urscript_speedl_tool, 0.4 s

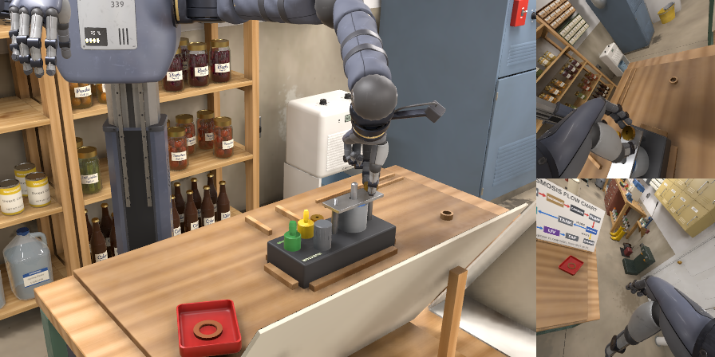R -340 221 990, 0 100 0, 4 0 -100, 96, tips 15 -12 123, 21 106 124, 4 106 125, -13 107 122, -28 104 102. L 194 466 1054, 0 100 0, -9 0 -100, 28, tips 15 -25 124, 24 -68 126, 6 -68 126, -10 -40 66, -21 -39 60. Base. Camera 1445, 0 40 92, 100 0 0

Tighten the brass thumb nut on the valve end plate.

speedl(in_tool([0.000, 0.000, 0.000, 0.00, 0.00, 0.00]), a=5) # right
rq_move(0) # right
set_thumb([0.000, 0.000, 0.000]) # right
set_index([0.000, 0.000, 0.000]) # right
set_middle([0.000, 0.000, 0.000]) # right
set_ring([0.000, 0.000, 0.000]) # right
set_little([0.000, 0.000, 0.000]) # right
speedl(in_tool([-0.001, 0.002, 0.001, 0.00, 0.00, 0.10]), a=5) # left
rq_move(240) # left
set_thumb([0.000, -0.012, -0.001]) # left
set_index([0.000, 0.023, -0.001]) # left
set_middle([0.000, 0.016, 0.000]) # left
set_ring([0.000, 0.000, 0.000]) # left
set_little([0.000, 0.000, 0.000]) # left
set_base([0.000, 0.000, 0.000])
